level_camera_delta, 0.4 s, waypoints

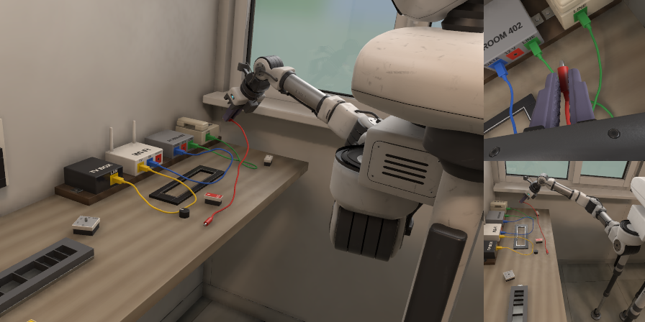R -10 363 1354, -44 77 46, 73 0 69, 11. Base. Camera 519, 3 35 94, 100 -8 0

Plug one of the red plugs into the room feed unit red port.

R427566487503469504489 B500500500
